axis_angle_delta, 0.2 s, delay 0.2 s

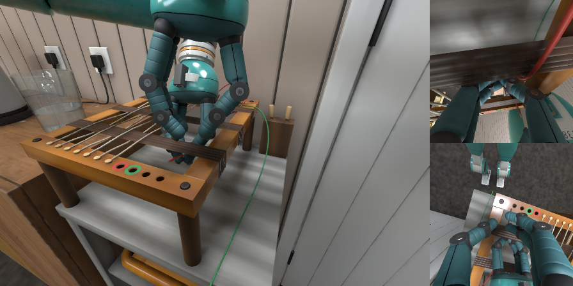R 371 81 196, -25 5 -97, -19 98 10, 13, tips 0 -15 145, 12 15 147, -12 15 146. L 432 118 112, -51 1 -86, -28 -95 16, 0, tips 0 6 147, 12 -4 148, -12 -3 147. Base. Head 12 30. Camera 194 19 279, 85 18 -50, 21 -98 0

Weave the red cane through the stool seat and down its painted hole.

right position: 0.3 2.4 -0.6; rotation: -0.87 0.20 -0.44 10.3; thumb: 0.0 0.0 0.0; index: 0.0 0.0 0.0; middle: 0.0 0.0 0.0
left position: 0.0 0.0 0.1; rotation: 0.43 -0.80 0.43 0.2; thumb: 0.0 -0.6 -0.3; index: 0.0 0.6 -0.2; middle: 0.0 0.5 -0.2
base: 0.0 0.0 0.0
